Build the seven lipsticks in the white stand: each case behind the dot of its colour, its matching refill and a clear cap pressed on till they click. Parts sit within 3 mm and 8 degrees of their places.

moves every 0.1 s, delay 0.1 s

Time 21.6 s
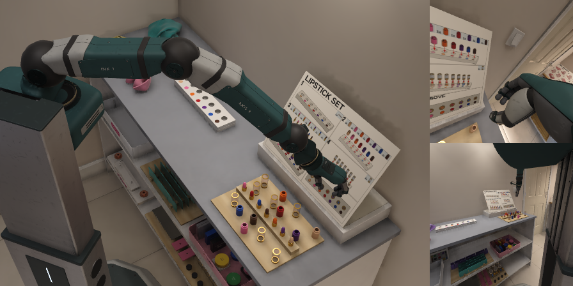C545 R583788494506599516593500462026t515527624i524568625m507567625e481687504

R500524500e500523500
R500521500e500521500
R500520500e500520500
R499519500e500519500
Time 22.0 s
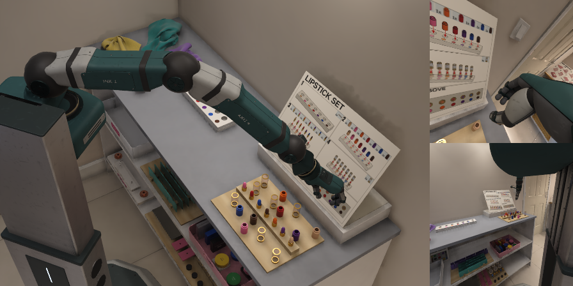C545 R583799494506599516593500462026t515527624i524568625m507567625e481696504

R499520500e500520500
R500521500e500521500
R500520500e500520500
R500520500e500520500
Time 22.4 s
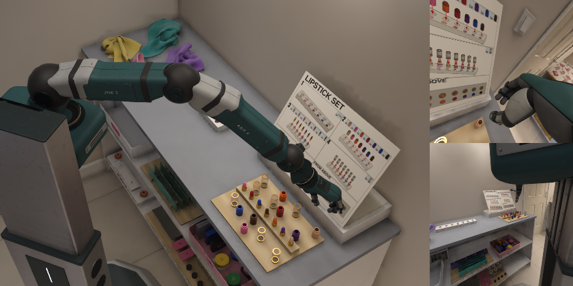C545 R583808493506599516593500462026t515527624i524568625m507567625e481705504

R500520500e500520500
R500518500e500518500
R500516500e500516500
R500515500e500516501
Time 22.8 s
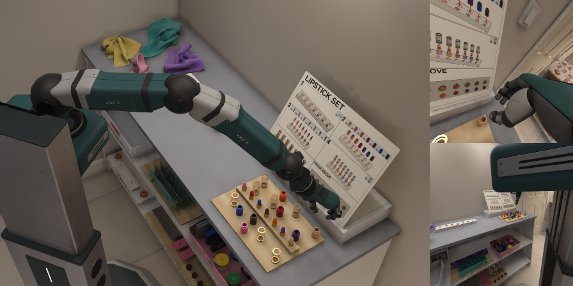C545 R583816493506599516593500462026t515527624i524568625m507567625e481713504

R500517500e500518500
R499519500e500519500
R500517500e499517500
R500512500e499513500
